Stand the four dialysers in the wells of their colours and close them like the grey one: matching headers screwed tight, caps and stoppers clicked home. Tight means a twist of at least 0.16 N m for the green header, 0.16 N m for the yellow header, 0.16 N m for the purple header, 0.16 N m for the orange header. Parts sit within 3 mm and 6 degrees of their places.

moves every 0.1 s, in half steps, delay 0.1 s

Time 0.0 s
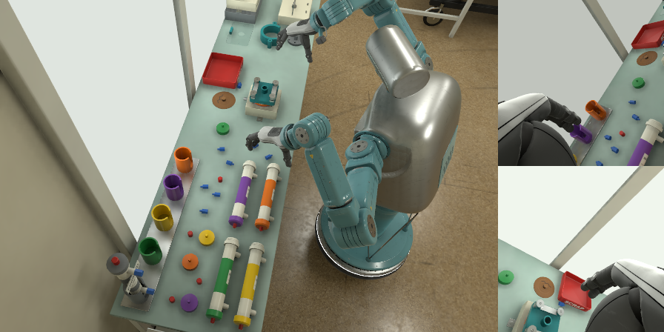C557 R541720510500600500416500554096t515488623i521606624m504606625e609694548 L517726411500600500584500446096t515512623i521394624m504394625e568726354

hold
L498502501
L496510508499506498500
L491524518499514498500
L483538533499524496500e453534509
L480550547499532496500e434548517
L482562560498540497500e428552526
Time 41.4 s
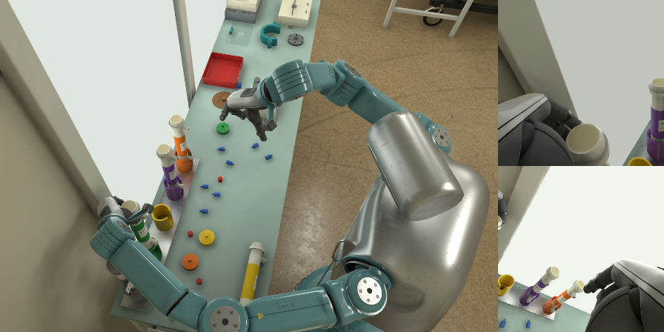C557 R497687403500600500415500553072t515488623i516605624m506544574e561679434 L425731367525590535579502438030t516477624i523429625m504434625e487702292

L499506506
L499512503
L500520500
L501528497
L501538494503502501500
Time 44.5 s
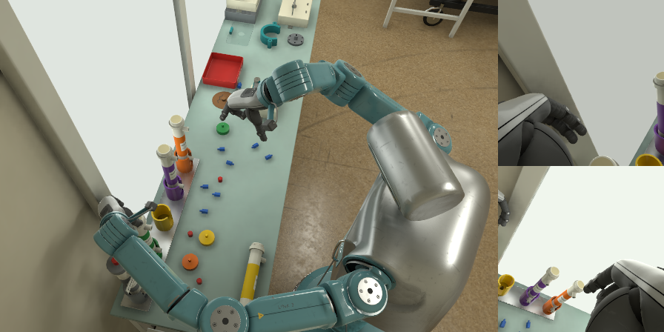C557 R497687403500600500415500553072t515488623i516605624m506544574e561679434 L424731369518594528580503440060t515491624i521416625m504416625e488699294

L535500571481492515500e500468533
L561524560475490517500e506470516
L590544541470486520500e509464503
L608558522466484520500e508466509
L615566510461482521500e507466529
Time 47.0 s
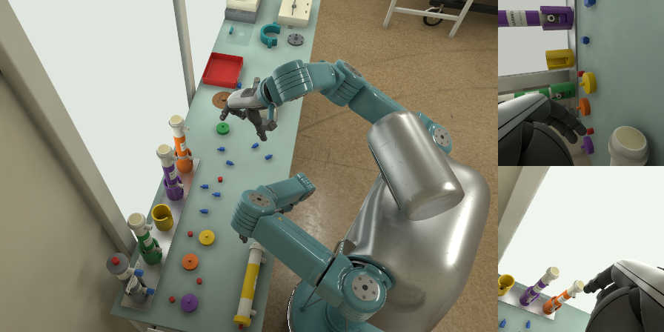C557 R497687403500600500415500553072t515488623i516605624m506544574e561679434 L510793373484564425598499479060t515491624i521416625m504416625e504719359

L496558483e497556485
L497552485e498546487
L498538489t500496500i500503500m500503500e499534488
L498522494t500493500i500505500m500505500e500520493
Li500505500
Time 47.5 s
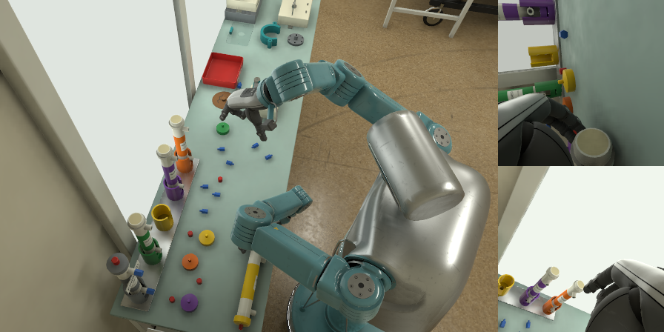C557 R497687403500600500415500553072t515488623i516605624m506544574e561679434 L509805369484564425598500479057t515489624i521418625m504417625e503730356

Lt500495500i500505500m500505500
L500500500t500496500i500505500m500505500
Li500505500
Lt500496500i500505500m500504500
Lt500501500i500499500m500504500
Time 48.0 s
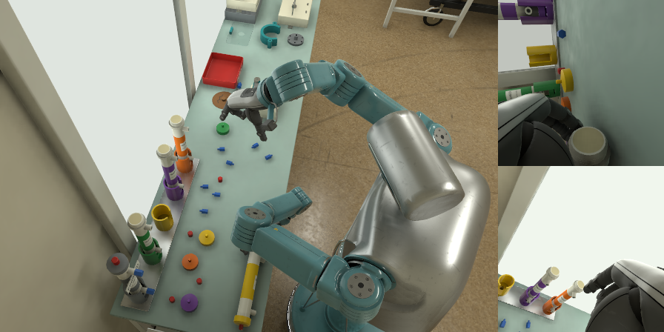C557 R497687403500600500415500553072t515488623i516605624m506544574e561679434 L509805369484564425598500479043t515483624i521425625m504424625e503731356

Li500499500m500504500
Lm500504500
Lm500504500
Lm500504500
Lm500504500
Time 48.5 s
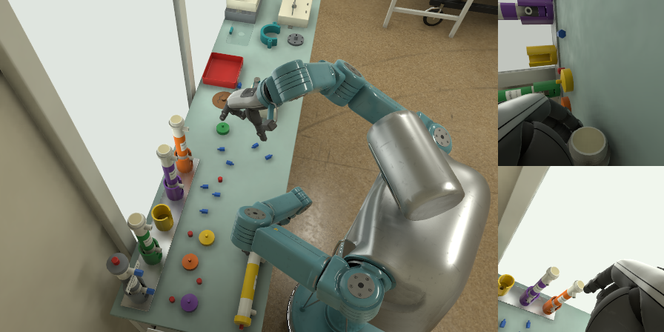C557 R497687403500600500415500553072t515488623i516605624m506544574e561679434 L509805369484564425598500479041t515484624i521424625m504430625e503731356

Lm500504500
Lt501487499i499508499m500503499
Lt502473494i499517496m501506497
Lt503463489i499522494m501510496
Lm501512495
Li500522493m500514495
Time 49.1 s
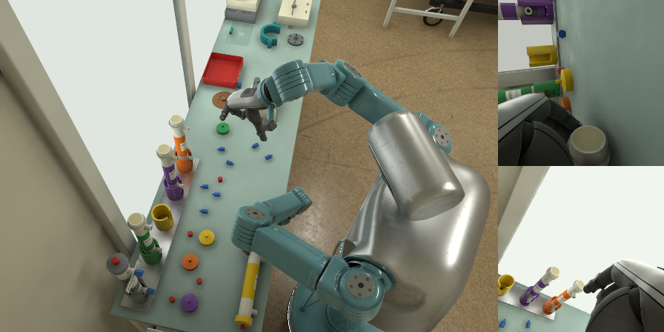C557 R497687403500600500415500553072t515488623i516605624m506544574e561679434 L509805369484564425598500479033t515478623i521428625m504432625e503731356

L500498500
L499480498508498497500
L493458497518498495500
L487436494530496495500e460426464
L480418492538492492500e453404447
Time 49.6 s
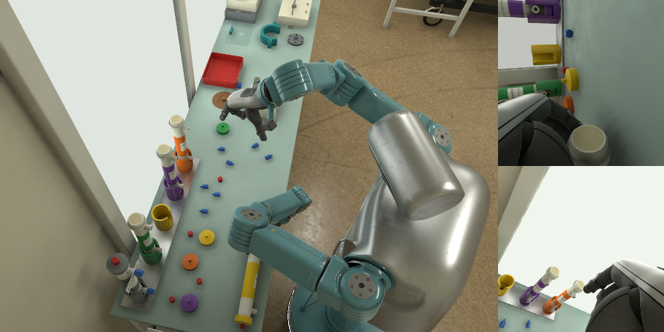C557 R497687403500600500415500553072t515488623i516605624m506544574e561679434 L508799369486572432598500480032t516478624i521428625m504432625e498722351

L470398491546488489500e447390413
L460386486552484485500e454382379
L450384483556482482500e463394347
L445388482557480481500
L439394480559482485500
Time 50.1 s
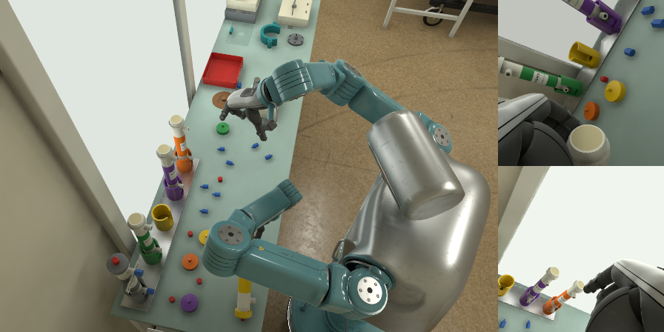C557 R497687403500600500415500553072t515488623i516605624m506544574e561679434 L499772367504596472599494492032t516478623i521429624m504433625e487695316

L436398480562486488500
L445406482561496498500
L452416486559508509500
L461428492554518510500
L463434498545526506500
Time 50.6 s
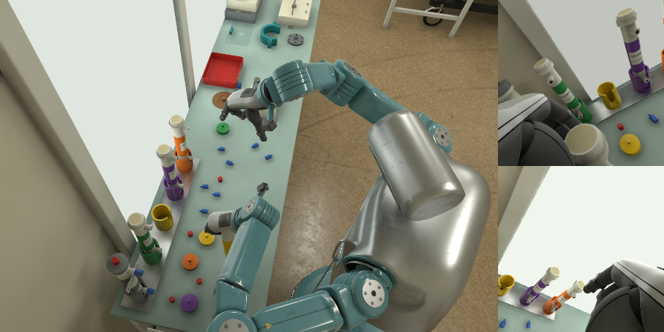C557 R497687403500600500415500553072t515488623i516605624m506544574e561679434 L485747365508596528599495490030t516477623i522430624m504434625e495699273

L457440512526536502500
L445444529510542501500
L426450547503544501500
L411458557500544500500
L399468562501538502500
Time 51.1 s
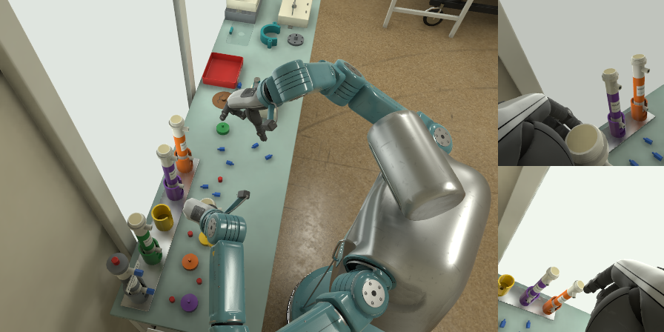C557 R497687403500600500415500553072t515488623i516605624m506544574e561679434 L469732373521590539589499455030t516477623i522430624m503434624e495699273

L396476564501530502500e461488590
L399482565501524502500e466490601
L404488561501518502500
L414496555498512501500
L425502550498506501500
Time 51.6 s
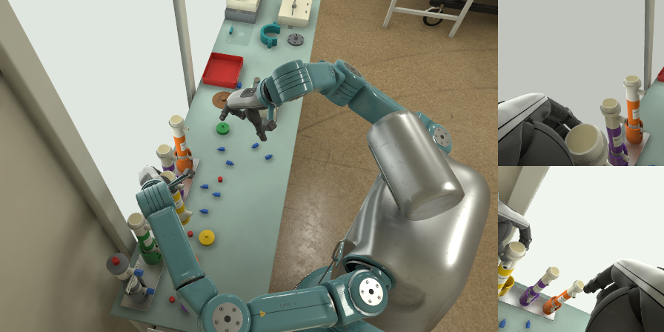C557 R497687403500600500415500553072t515488623i516605624m506544574e561679434 L445726388529589534576500435030t516477623i522430624m503434625e487698295

L444504539
L460506527
L478506514
hold
hold
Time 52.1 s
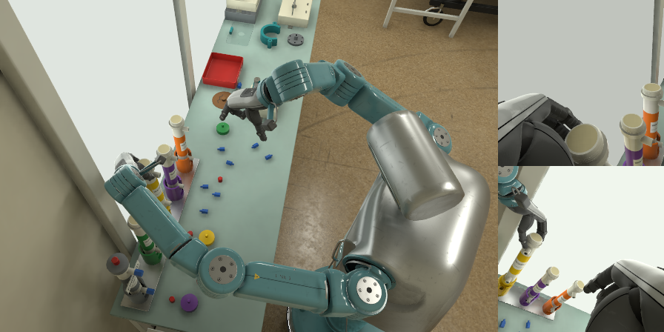C557 R497687403500600500415500553072t515488623i516605624m506544574e561679434 L431727397530590533574500433030t516477623i522430624m503434624e486700317

hold
L501506497499498503500
L502514496499496506500
L502518496499494506500
L503514498499494506500
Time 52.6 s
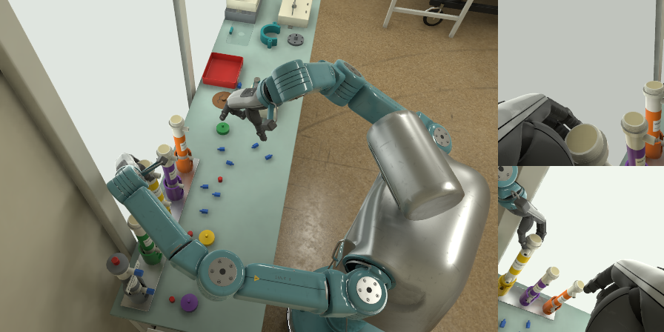C557 R497687403500600500415500553072t515488623i516605624m506544574e561679434 L431729396526591533576501435030t516477623i522430624m503434624e486701313

L503508498
hold
hold
hold
L500506500
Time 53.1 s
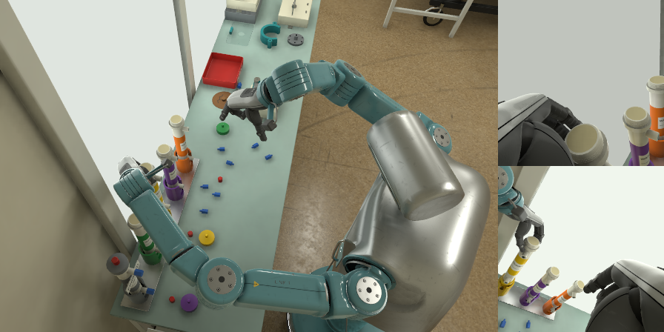C557 R497687403500600500415500553072t515488623i516605624m506544574e561679434 L431731396524591533577503436030t516477623i522430624m503434625e486701311

L500516500
L500522500e499506496
L500526500e500508493
L500536500e498514494
L500546500e497520495
